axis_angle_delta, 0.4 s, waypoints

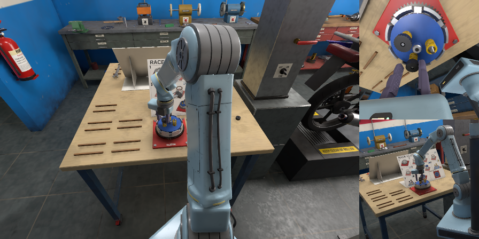R 467 -183 108, 1 -1 -100, -90 -43 0, 34. Head -40 42. Camera 4 131 610, 57 -48 -67, -64 -76 0

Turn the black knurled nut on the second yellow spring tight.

position: 0.0 1.0 0.0; rotation: 0.01 -0.01 -1.00 48.5; gripper: 1.5
head: 0.2 0.0
